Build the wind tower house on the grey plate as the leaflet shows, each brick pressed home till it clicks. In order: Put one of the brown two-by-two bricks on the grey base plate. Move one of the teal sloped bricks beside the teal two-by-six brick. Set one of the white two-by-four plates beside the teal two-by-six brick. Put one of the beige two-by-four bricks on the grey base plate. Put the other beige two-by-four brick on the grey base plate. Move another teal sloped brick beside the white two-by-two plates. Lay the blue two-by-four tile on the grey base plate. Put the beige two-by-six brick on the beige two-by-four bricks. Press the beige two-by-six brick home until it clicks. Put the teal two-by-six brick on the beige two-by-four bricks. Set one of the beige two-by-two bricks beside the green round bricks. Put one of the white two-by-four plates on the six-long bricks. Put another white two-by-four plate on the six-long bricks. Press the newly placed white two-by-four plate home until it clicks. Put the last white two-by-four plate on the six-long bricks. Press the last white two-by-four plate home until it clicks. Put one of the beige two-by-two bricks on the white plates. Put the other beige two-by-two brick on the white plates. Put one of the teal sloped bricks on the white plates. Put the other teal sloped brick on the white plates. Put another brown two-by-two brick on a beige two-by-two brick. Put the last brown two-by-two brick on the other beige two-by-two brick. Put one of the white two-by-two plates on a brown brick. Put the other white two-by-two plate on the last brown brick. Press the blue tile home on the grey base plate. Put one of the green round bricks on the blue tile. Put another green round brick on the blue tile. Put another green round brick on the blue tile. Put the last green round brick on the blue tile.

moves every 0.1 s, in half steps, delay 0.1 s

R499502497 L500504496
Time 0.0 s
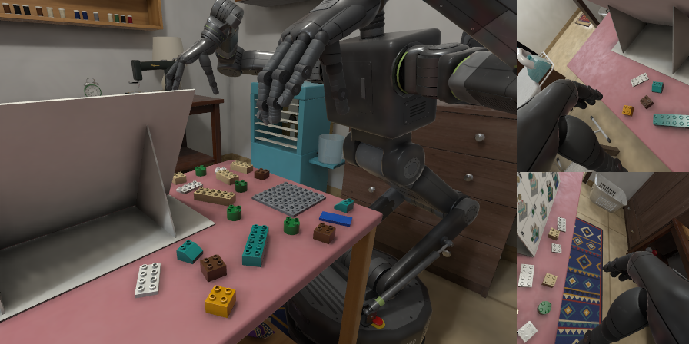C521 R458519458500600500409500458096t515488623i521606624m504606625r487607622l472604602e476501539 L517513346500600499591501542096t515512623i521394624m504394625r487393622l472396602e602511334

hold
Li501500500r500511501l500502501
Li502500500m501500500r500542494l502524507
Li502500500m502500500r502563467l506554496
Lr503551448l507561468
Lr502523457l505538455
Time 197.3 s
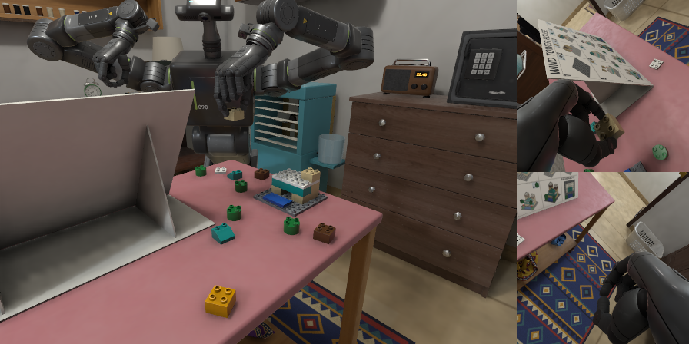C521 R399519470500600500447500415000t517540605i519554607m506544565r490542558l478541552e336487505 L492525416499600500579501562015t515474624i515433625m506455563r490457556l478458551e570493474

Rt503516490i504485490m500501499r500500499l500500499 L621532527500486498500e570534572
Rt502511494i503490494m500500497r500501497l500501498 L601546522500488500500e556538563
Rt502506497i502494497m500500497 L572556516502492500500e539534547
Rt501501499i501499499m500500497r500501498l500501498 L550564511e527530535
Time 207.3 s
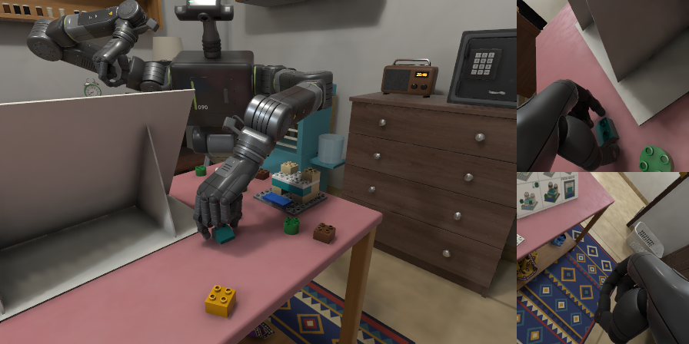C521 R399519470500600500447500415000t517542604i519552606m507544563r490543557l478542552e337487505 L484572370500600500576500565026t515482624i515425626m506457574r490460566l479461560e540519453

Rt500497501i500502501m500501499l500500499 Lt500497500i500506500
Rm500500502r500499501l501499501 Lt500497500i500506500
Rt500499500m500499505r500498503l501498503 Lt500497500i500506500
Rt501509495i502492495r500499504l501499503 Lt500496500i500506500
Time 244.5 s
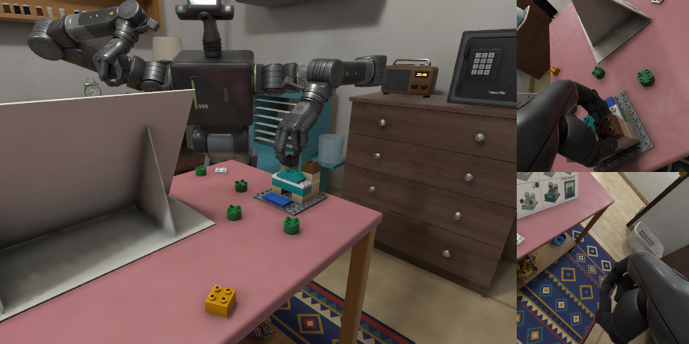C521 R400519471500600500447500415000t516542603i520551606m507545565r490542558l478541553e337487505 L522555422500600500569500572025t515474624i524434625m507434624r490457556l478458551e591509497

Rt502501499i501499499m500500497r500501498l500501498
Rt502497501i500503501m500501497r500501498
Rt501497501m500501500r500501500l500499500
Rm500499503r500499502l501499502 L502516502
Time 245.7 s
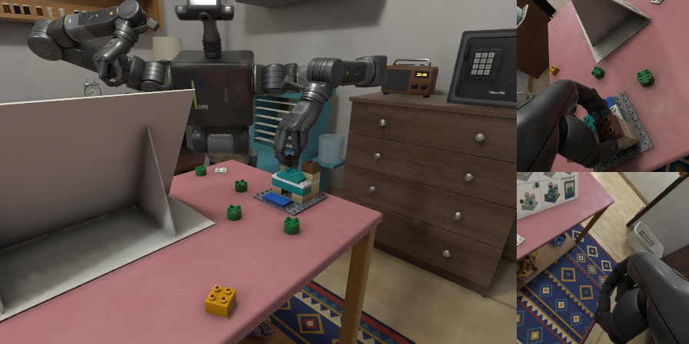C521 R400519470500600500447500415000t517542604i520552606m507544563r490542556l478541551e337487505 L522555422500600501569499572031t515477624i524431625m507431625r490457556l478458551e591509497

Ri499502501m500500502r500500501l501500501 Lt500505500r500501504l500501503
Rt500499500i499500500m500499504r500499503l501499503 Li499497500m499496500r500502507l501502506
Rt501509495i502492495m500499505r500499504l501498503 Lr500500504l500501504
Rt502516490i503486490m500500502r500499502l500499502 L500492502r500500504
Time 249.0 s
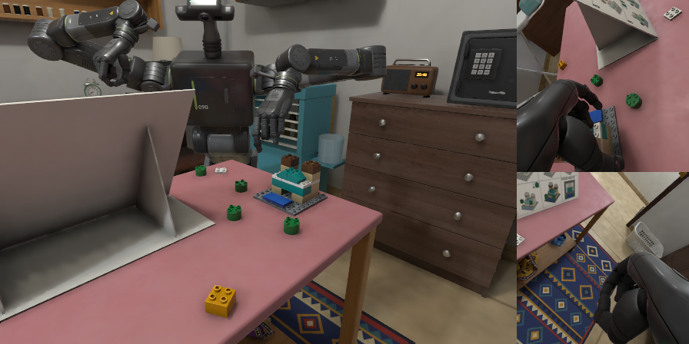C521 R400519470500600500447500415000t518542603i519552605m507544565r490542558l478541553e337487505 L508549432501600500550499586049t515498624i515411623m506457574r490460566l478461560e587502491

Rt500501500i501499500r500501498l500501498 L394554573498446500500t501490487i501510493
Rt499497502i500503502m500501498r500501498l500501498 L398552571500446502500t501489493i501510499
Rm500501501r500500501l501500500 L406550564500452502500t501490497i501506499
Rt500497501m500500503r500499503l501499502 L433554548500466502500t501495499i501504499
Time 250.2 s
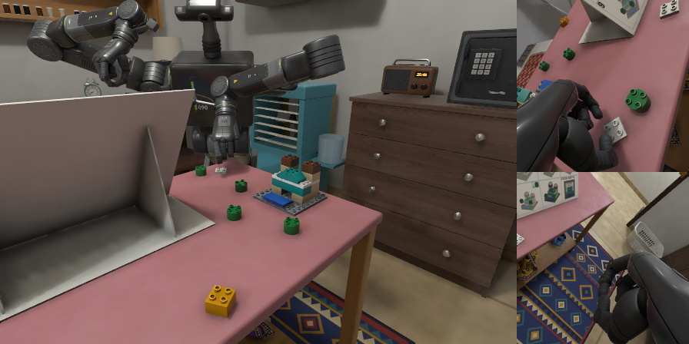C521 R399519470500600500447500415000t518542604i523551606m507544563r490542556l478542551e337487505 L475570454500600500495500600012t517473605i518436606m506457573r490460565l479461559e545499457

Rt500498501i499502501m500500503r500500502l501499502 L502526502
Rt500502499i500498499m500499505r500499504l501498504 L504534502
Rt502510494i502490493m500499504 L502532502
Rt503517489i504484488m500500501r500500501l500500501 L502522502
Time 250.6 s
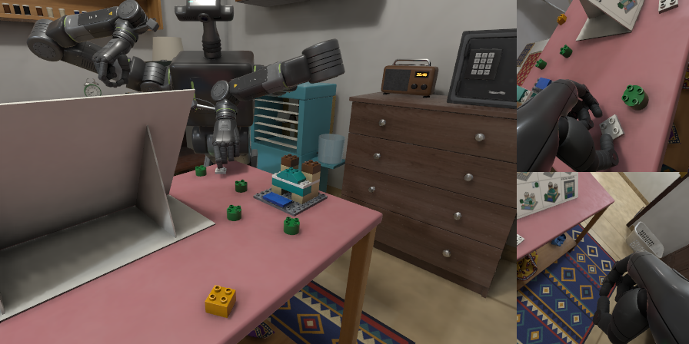C521 R399519470500600500447500415000t518540605i520554607m506544564r490543558l479541552e337487505 L475574454500600500495500600014t518474607i518433608m506457574r490460566l479461560e545502456

Rt503514491i504487491m500501498r499501498l500501498 L502514502
Rt502509495i503491495m500500497
Rt501505497i502495497m500500497r500501498l500501498
Rt500499500i501500500m500500497r500501498l500501498 Lt500495500i500505500
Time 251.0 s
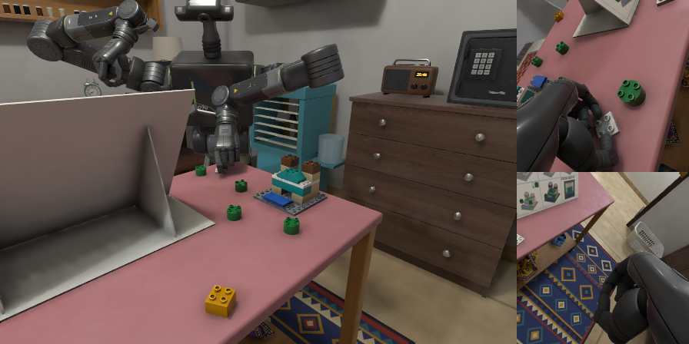C521 R399519470500600500447500415000t518542604i519552606m507545564r490543557l478541552e337487505 L475577454500600500495500600014t518474607i518433608m506457574r490460566l479461560e544504456

Rt500497501i501502501m500501498r500501498
Ri499502501m500500502r500499500l500500501 Li501505500
Rm500499504r500498503l501499503 Lt500500499i501502499
Rt501507496i501494496m500499505r500498504l501498504 L500502502t500496497i501505497m500500498r500500498l500499498
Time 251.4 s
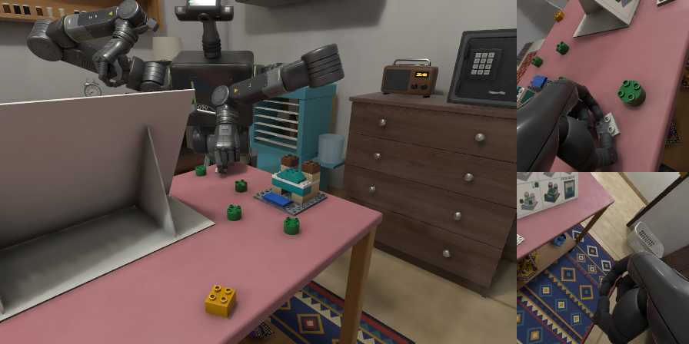C521 R399519470500600500447500415000t518540605i520554607m507545562r490543556l478542550e337487505 L475577454500600500495500600011t518472607i517435608m506457574r490460566l479461560e544504456

Rt502515491i502487491r500499502l501499502 Lt500492496i501508496m500500497r500500497l501500497
Rt503517489i503485489m500501500r500501499l500500499 Lt501491496i501509496m500500497l501500497
Rt502512493i502489493m500500497r500501497 Lt501492497m500500497r500500497l501500497
Rt502507496i502493496m500500497l500501498 Lt500493497i501507497m500500497r500500497
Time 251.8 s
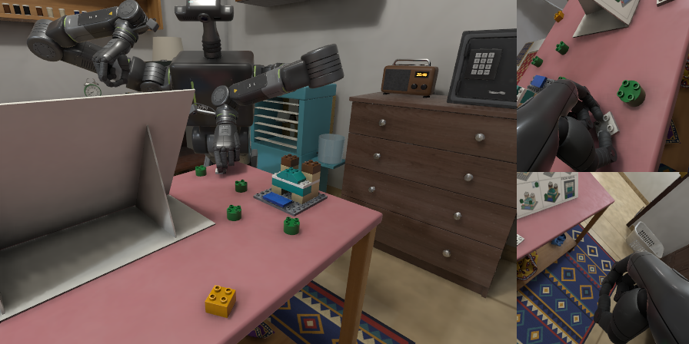C521 R399519470500600500447500415000t517542603i520552606m507544566r490542559l479541553e337487505 L475577454500600500495500600007t518470606i518437607m506457571r490460563l479461557e544504455

Rt501502499i501498499m500500497r500501498l500501498 Lt500496499i501505499m500500497r500500497l500500498
Rt500498501i499502501m500501497r500501498l500501498 Lt500497499i501504499m500500497r500500497l500500498
Ri497503501m500501499r500501499l500501500 L502498500m500500497l500500498
Rt500498501m500500503r500499502l501499502 L506480498t500496498i501505498m500500497r500499497l500499498
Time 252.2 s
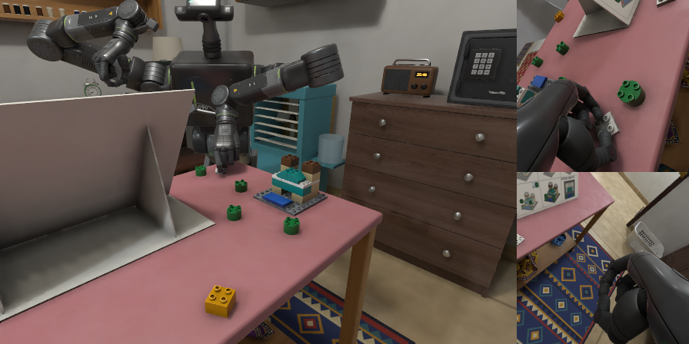C521 R399519470500600500447500415000t518541604i521553606m507545562r490543556l478542551e337487505 L475577455500600500495500600007t518469606i518438608m506457567r491460560l479461554e544504456

Rt501502499i501497499m500499505r500498504l501499503 L514456492500504500500t500497498i501504498e533462521
Rt501510494i502490494l501499503 L537438475500514500500m500499498l500499499e579448548
Rt503517489i504484489m500500501r500500501l500500501 L563432456500526500500r499499499l500499499
Rt502515491i503487491m500500497r500501498l500501498 L586438438500536502500i500504498m500499499r499498499
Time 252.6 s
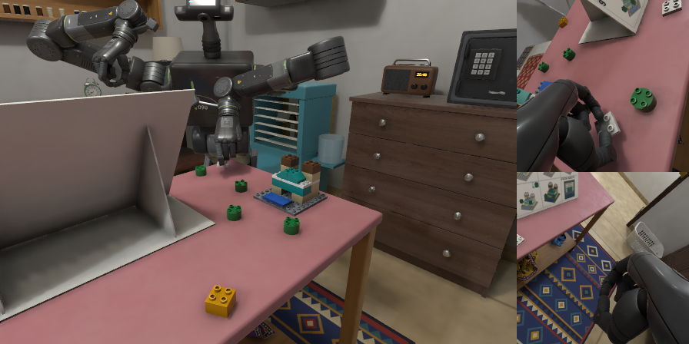C521 R399519470500600500447500415000t518541604i520553606m507544566r490542558l478541553e337487505 L477571453500600500497500600007t518469606i518438608m506457565r491459557l479460552e551498460

Rt502509495i503491495 L598450430500540502500
Rt501504497i502496497m500500497r500501497 L602458425500542500500t500496498i501506497
Rt500499500i501500500m500501497l500501498 L602458425500542500500t500495498i501507497
Rt500497501i500502501m500501498r499501498 L600458428498542500500t500494497i501507496e562518582
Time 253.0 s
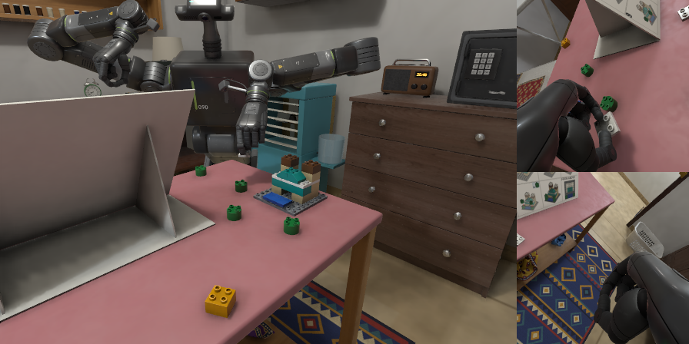C521 R400519470500600500447500415000t517542604i519552606m507544563r490543557l478542551e337487505 L497558438500600501525499597008t518469606i518437608m506455563r490458556l478459551e579499482

Ri499502501m500500502r499500501l500499501 L600458426498544500500t500493497i501508496r500499499l500499499
Rm500499504r500499503l501498503 L600458426498544500500t500492496i502509495
Rt501507496i501494496m500499505r500499504l501498504 L600462428498542500500
Rt502515491i503487491r500499502l501499502 L590478434498538498500t500491496i502510495m500499499
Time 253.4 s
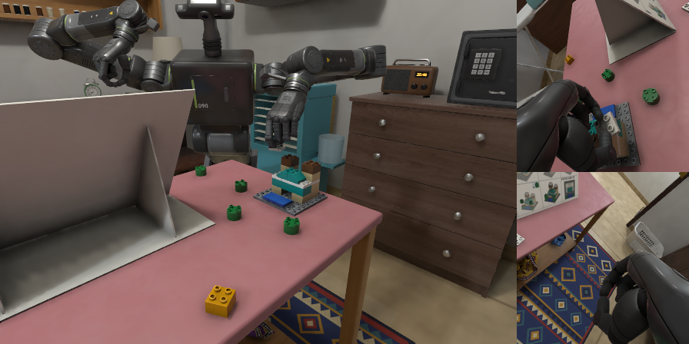C521 R400519470500600500447500415000t517539605i520554607m507545563r490543556l478542551e336486505 L514550425499600501549500587007t518469606i518438608m506455563r490457556l478458551e589503495

Rt503517489i503485489m500501500r500500499l500501500 L577500444498534498500
Rt502512493i502489493m500500497r500501497l500501498 L549526465500524498500
Rt502507496i502493496m500500497 L526540483
Rt501502499i501498499m500500497r500501498l500501498 L508530496498504500500
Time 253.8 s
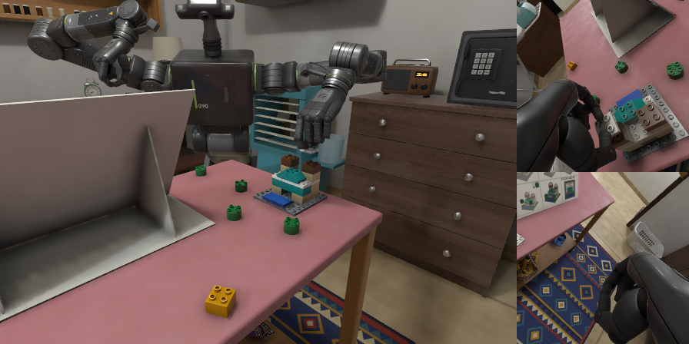C521 R400519470500600500447500415000t517542604i519552606m507545565r490542558l478541553e336486505 L533548411500600500570500572008t518469607i518438608m506455562r490457556l478458551e589506494

Rt500497501i499502501m500501497r500501498l500501498 Lt500494497i501508497
Rm500501500r500500499l500500499 L498502502t500496498i501505498
Rm500500503r500499502l501499502 L498502502500500498500
Rt500503499i500497499m500499505r500499504l501498503 Lm500501501r500500501l501501501
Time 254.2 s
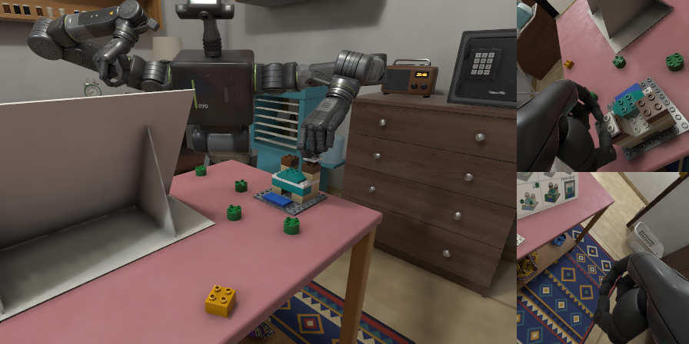C521 R400519470500600500447500415000t518540605i520554607m507545562r490543555l478542550e336486505 L534552410499600500571501571008t518469607i518438608m506454562r490457556l478458551e589507494

Rt502511494i502490494l501499503
Rt502517489i503484489m500500501r500500501l500500501 L498502502500504500500
Rt503515490i504487490m500500497r500501498l500501498 L496506502500508500500
Rt502509494i503492494 L496512502500510500500
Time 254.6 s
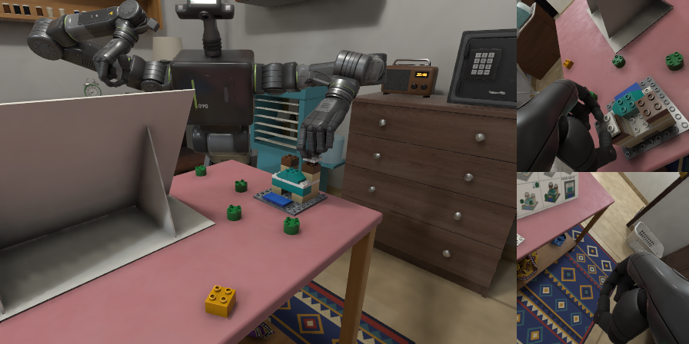C521 R400519470500600500447500415000t518542604i519552606m507544566r490542559l479541554e336486505 L534552410500600500571500570007t518469607i518438608m506455563r490457557l479459551e589507494

Rt501505497i502496497m500500497r500501498 L498514502
Rt500499500i501501500m500500497r499501498l500501498 L500512502
Rt500497501i500503501m500501498r499501498 Li501506497
Ri499502501m500501502r500499500l500500501 L500508502t499495498i501507497
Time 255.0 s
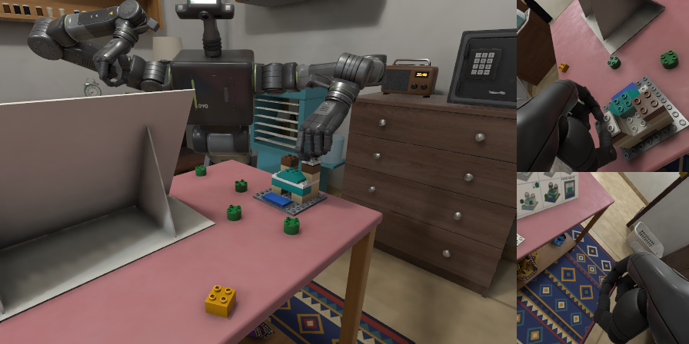C521 R400519470500600500447500415000t518542604i521552606m507544562r490543556l478542551e336486505 L533554410500600500574500567008t518469606i518438608m506455563r490457557l479459552e589508493

Rm500500504r500499503l501499503 Lt500494497i502508496r500500499
Rt501507497i501493497m500499505r500498504l501498504 L500508502t500493497i502509496
Rt502515491i503486491r500499502l501499502 Lt500491496i502510495m500499499l500499499
Rt503517489i503484489m500500499r500500499l500500499 L500514502e500494500
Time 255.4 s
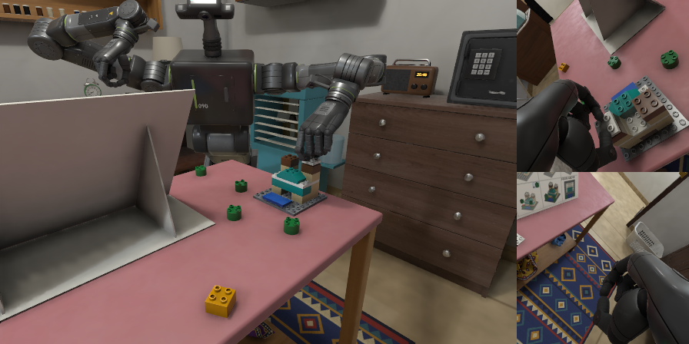C521 R400519470500600500447500415000t518540604i520553607m507544565r490542558l478541553e336486505 L533554410500600500574500567008t518469606i518438608m506455563r490457556l479459551e589508493

Rt502512493i502489493m500500497r500501497 L500520502
Rt502507496i502494496l500501498 L500526502
Rt501502498i501498498m500500497r500501498l500501498 L500524502
Rt500497501i499502501r500501498l500501498 L500526502
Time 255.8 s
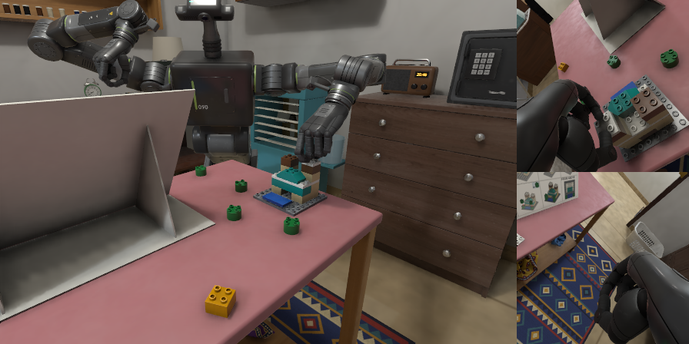C521 R400519470500600500447500415000t518542604i520552606m507544564r490542557l478541552e337487505 L533555410500600499574501567008t518469606i518438607m506454562r490457556l478458551e589508493

Rm500501500r500501499l501500500
Ri499502501m500500503r500499502l501499502
Rt500503499i500497499m500500504r500499504l501499503
Rt501511494i502490494r500499503
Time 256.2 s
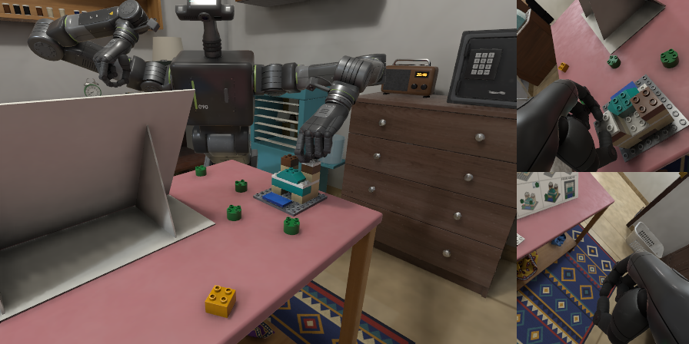C521 R400519471500600500447500415000t518539605i519554607m507545563r490543556l478541551e337487505 L533555410499600499574501567008t518469606i518437607m506454562r490457556l478458551e589508493

Rt503518489i504484489m500500501r500500501 L500518502
Rt503515490i504487490m500501498r500501498l500501498 L500504502
Rt502510494i503491494m500500497 L500498502t500495499i501505499
Rt501505497i502496497m500500497r500501498 Lt500500499i500500499
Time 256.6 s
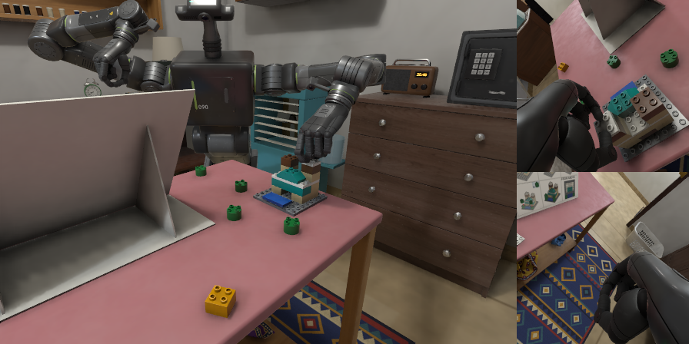C521 R400519470500600500447500415000t517542604i519552606m507544565r490542558l478541553e337487505 L533555410500600500574500567008t518469606i518438607m506454562r490457556l478458551e589508493

Rt501500500i501500500m500500497r500501498l500501498 Lt500501499i500499499
Rt500497501i500502501m500501498 Lt500502499i500498499
Ri499502501m500500502r500499501l501499501 Lt500503500i500497500
Rt500498500m500499504r500498503l501498503
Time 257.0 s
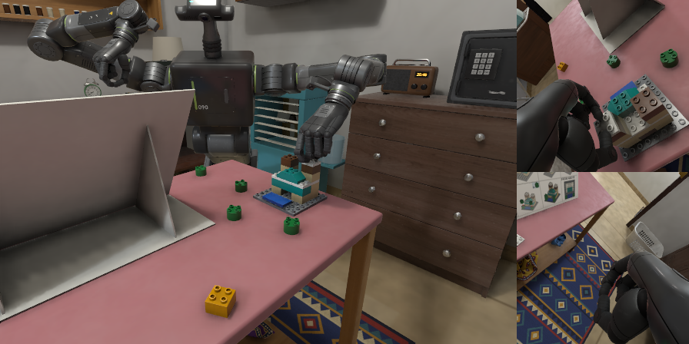C521 R400519470500600500447500415000t518541605i520553607m507545561r490544556l478542550e337487505 L533555410500600500574500567010t518470605i518437606m506454562r490457556l478458551e589508493

Rt501507496i501494496m500499505r500498504l501498504 L500492502m500501504r500501504l500502503
Rt502515491i503487491r500499502l500500502 L500480502i499499501m500501506
Rt503517489i503484489m500501500r500501499l500501500 L498476502t499500501i499499501m500500506r500502507l501502506
Rt502512493i502489493m500500497r500501497l500501498 L498486502m500500506r500500504l500500504
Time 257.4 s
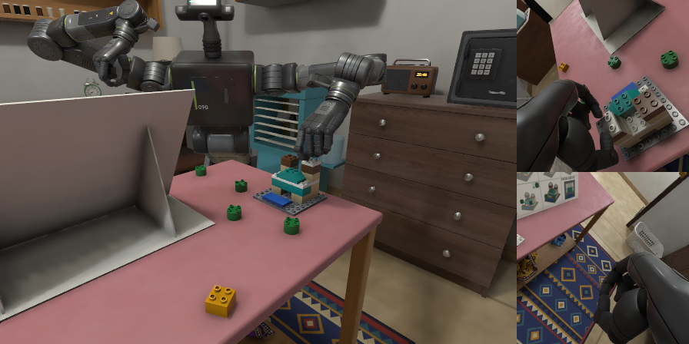C521 R400519470500600500447500415000t517542604i520552606m507544566r490542559l479540554e337487505 L534553410500600500574500567013t518473606i518434607m506456566r490458559l478460553e589507493

Rt502507496i502493496 Lm500501505r500499503l500500502
Rt501502499i501498499m500500497r499501498l500501498 Lm500501504r500500502l500500502
Rt500497501i499502501m500500497r499501498l500501498 Lm500500502
Ri497503501m500501499r500500499l500500499 L498500502m500500502
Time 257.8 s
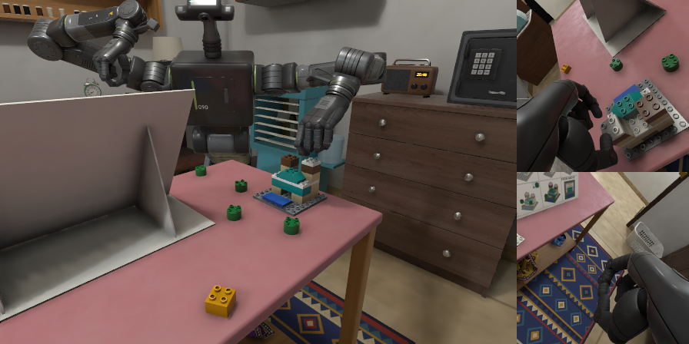C521 R400519470500600500447500415000t518542604i523551606m507544563r490543556l478542551e337487505 L533551410500600500574500567013t517473607i517433608m506456573r490458563l478460557e589507493

Rm500500503r500499502l501499502 L490484502r500501501l500500501
Rt500503498i500497498m500500505r500499504l501499503 L474466503500498500500t500501500i500499500r500501501
Rt501511494i501490494l501499503 L436460504500496500500r500501501e481468476
Rt503518489i503484489m500500501r500500501l500500501 L400468504500492500500r500500501e469460463
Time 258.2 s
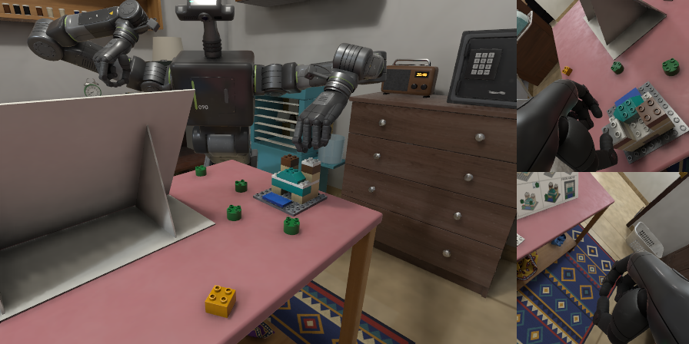C521 R400519470500600500447500415000t518540605i520554607m507544565r490542558l478541552e337487505 L531547410500600500574500567013t517473607i517433608m506456574r490459565l478460559e588506493

Rt503515491i503486491m500500497r500501497l500501498 L378474505500492500500l501501501e457458451
Rt502510495i502491495r500501497l500501498 L372476507500490500500e449458445
Rt501505497i501495497l500501498 L372478507500490500500e441456443
Rt501500500i501500500m500500497r500501498l500501498 L374476507500490500500e433454444
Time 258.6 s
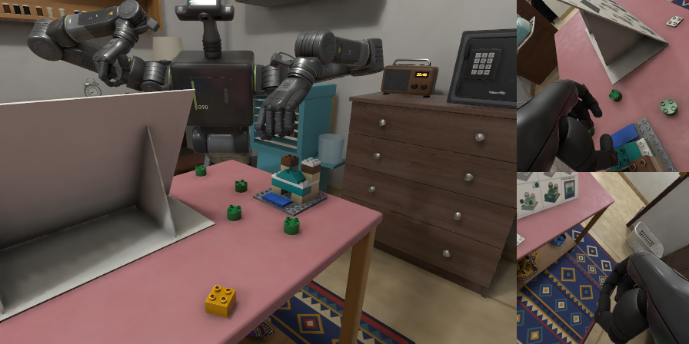C521 R400519470500600500447500415000t517542604i519552606m507544564r490543557l478542552e337487505 L509541411500600500570500571014t517474607i517432608m506456574r490460566l479461560e580498484

Rt500497501i500502501m500501498 L374476507500492500500e423448446
Rm500500501r500500501l501499501 L372476507500492500500
Ri500501500m499500504r500499503l501498503 L372478507500490500500
Rt501507496i501494496m499499505r500498504l501498504 L374478505498490502500e403458456
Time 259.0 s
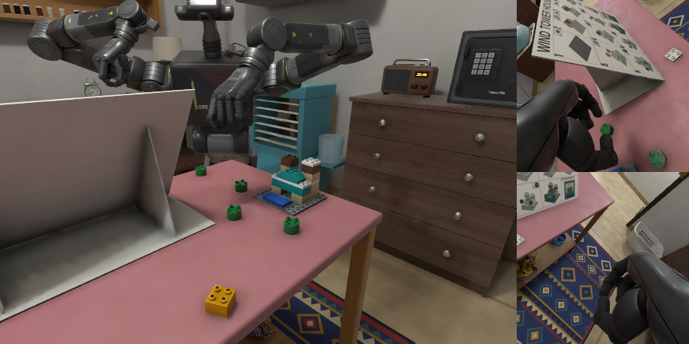C521 R400519470500600500447500415000t517540605i519554607m507545562r490543555l478542550e337486505 L483536412501600501566499576014t517474607i517432608m506456574r490460566l479461560e565488473

Rt503515491i503487491r500499502l500499502 L374478505498490502500e395456465
Rt503517489i503485489m500500499r500500499l500501500 L374480507498492500500
Rt503513492i503488492m500500497r500501497l500501498 L374490507500492500500
Rt502508495i502492495 L378500507500490500500e383482477
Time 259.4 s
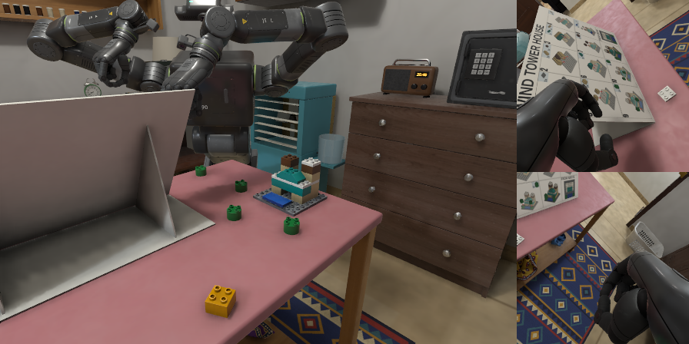C521 R399519470500600500447500415000t517541604i519553606m506544566r490542559l478541553e337487505 L457532413501600501560499580014t517474607i517432608m506456574r490460566l479461560e544480464

Rt501504498i501496498m500500497r500501498l500501498 L394522507500492502500e400494482
Rt501499501i501500501m500501497r499501498l500501498 L414540506498494502500e416504486
Rm500501500r499500500l500500499 L440556503498496502500
Rm500500503r500499502l501499502 L460564503498496500500
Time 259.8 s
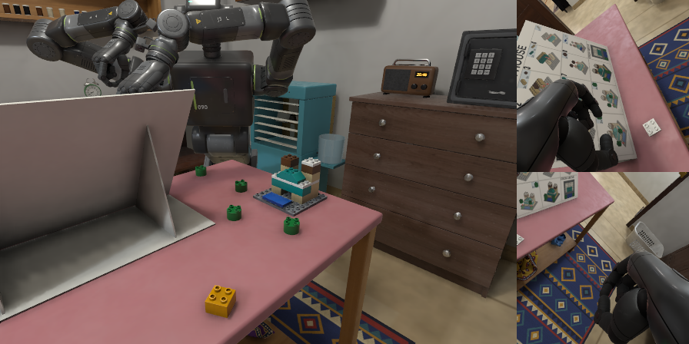C521 R399519470500600500447500415000t517541605i520553607m506544562r490543556l478542551e337487505 L435535414500600501556499583014t517474607i517432608m506456574r490460566l479461560e523479460

Rm500499505r500499503l501499503 L474568503
Rt501508496i501493496m500499504r500499503l501499503 L484570502
Rt502515491i502487491 L492572502e486526486
Rt502516489i502486489m500501498r500501498l500501499 L496574502e486524490
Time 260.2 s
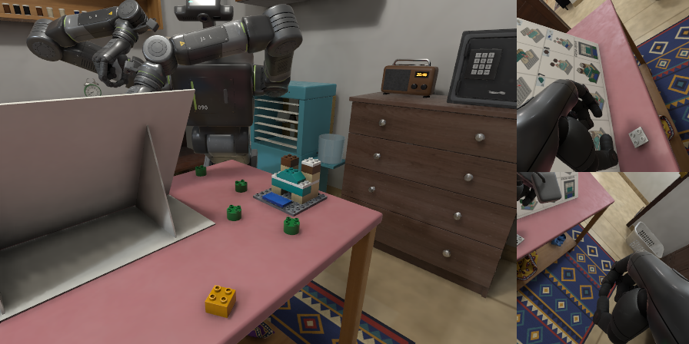C521 R399519470500600500447500415000t518541605i521552607m506544566r490542558l478541553e337487505 L428548414501600500554499584014t517474607i517432608m506456574r490460566l479461560e516484457

Rt502510493i501491493m500500497r500501497l500501498 L500574502e490526490
Rt502505496i501495496m500500497 L502576502e490532488
Rt502500499i501500499m500500497r500501498l500501498 L502566502e494530490
Rt501497501i500502501m500501498r500501498 L502556504e490524492
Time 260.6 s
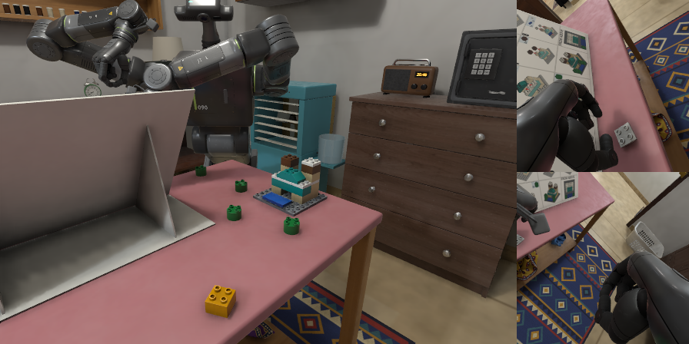C521 R399519470500600500447500415000t516542604i519552607m506544564r490543557l478542552e337487505 L427561414501600500554499584014t517474607i517432608m506456574r490460566l479461560e513490455

Ri500502501m500501501r500500501l501500501 L502534502e494518494
Rm500500503r500499503l501498502 L502512502e498506498
Rt501507496i501494496m500499505r500498504l501498503
Rt503515491i503487491m500499503r500499502 L502500502
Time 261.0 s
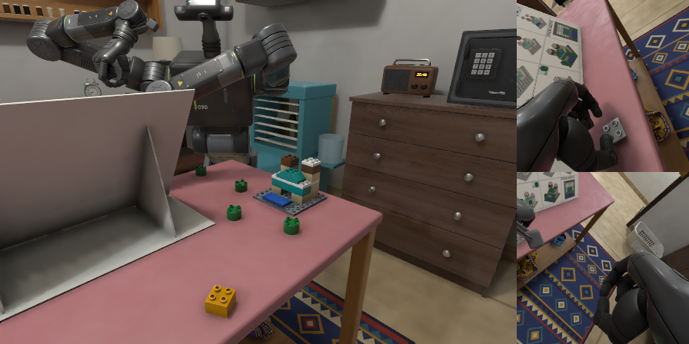C521 R399519470500600500447500415000t517539605i520554607m506545564r490543557l478542552e337487505 L427571414501600500554499584014t517474607i517432608m506456574r490460566l479461560e512494454

Rt503517489i503485489m500500499r500500499l500501500
Rt502511493i503490493m500500497r500501497l500501498 L502510500500498500500
Rt501506496i502494496 L504524500500498502500
Rt501501499i501498499m500500497r500501498l500501498 L504534502500498502500e506528492
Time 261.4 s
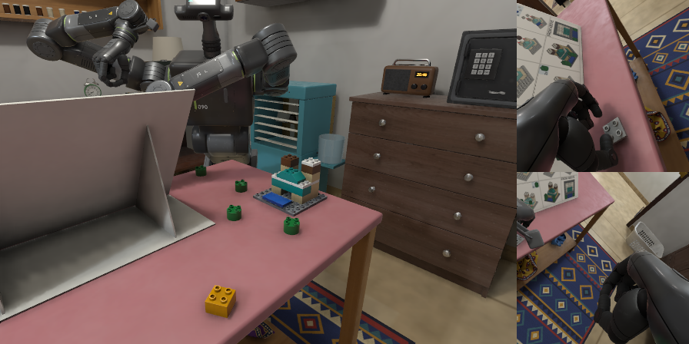C521 R399519470500600500447500415000t517542604i519552606m506544565r490542558l478541552e337486505 L427571414500600500554500584014t517474607i517432608m506456574r490460566l479461560e512494454

Rt500497501i500502501r500501498l500501498 L504532502e508536490
Rm500501500r500501500l501500500 L502522502e506530492
Ri499502501m500500503r500499502l501499502 L502510502e502510498
Rt500503499i500497499m500500504r500499504l501498503
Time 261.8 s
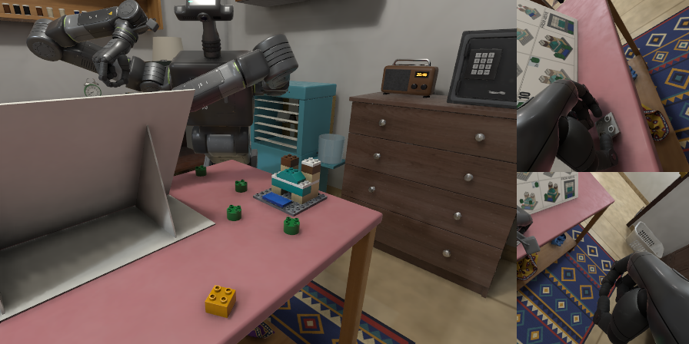C521 R399519470500600500447500415000t517540605i520554607m506544562r490543555l478542550e337487505 L428577414500600501553500585014t517474607i517432608m506456574r490460566l479461560e513500452

Rt502511494i502490494m500499504r500499503l500499503
Rt503518489i503484489m500500501r500500501l500500501 Lt500495500i500505500
Rt503515490i504486490m500501497r499501497l500501498
Rt502510494i503491494m500500497r499501497 Li500505500
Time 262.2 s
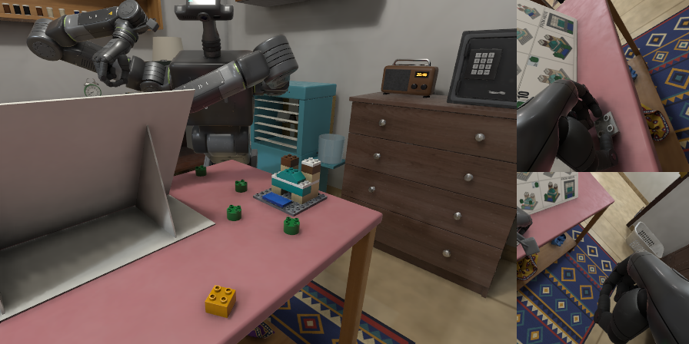C521 R399519470500600500447500415000t517542604i519552606m506544566r490542559l478540554e337486505 L428577414500600500553500585013t517473607i517433608m506456574r490460566l479461560e513500452

Rt501505497i502496497m500500497 Lt500500499i500502499
Rt501500500i501500500m500501497r500501498l500501498 Lt501496497i501505497m500500498r500500498l500499498
Rt500497501i500502501m500501498 Lt501492496i502508496m500500497r500500497l501500497
Ri499502501m500500502r500500501l500500501 Lt501491497i502508497m500500497l501500497
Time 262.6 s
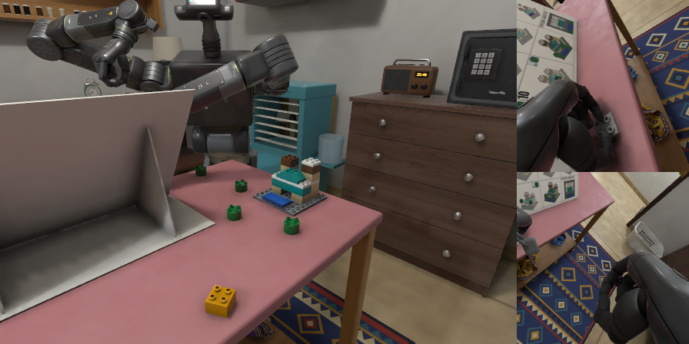C521 R399519470500600500447500415000t518542604i521552606m506545562r490543556l478542551e337486505 L428577414500600500553500585009t517470606i518437607m506456574r490460566l479461559e513500452

Rm500499504r500499503l501499503 Li501508497m500500497r500500497l501500497
Rt501507496i501494496m500499505r500498504l501498504 Lt501493497i501507497m500500497r500500497
Rt502515491i502487491r500499502l501499502 Lt500497498i500505498m500500497l500500498
Rt503517489i503484489m500500499r500500499l500500499 Lm500500497r500500497l500500498
